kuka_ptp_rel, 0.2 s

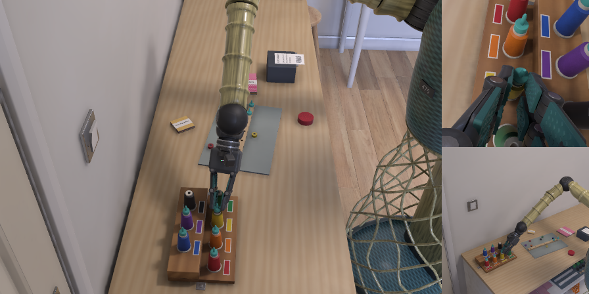R joints 106 29 48 103 -99 -16 21, 795 12 81, 33 53 -78, 86 -52 1, 16. Torso joints 692. Base. Camera 1066 863 1080, -23 -71 -67, -95 31 0

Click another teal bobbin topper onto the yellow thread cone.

PTP_REL {A1 -0.05, A2 -0.05, A3 -0.02, A4 -0.08, A5 0.06, A6 0.05, A7 -0.06}
GRIP(29.4)
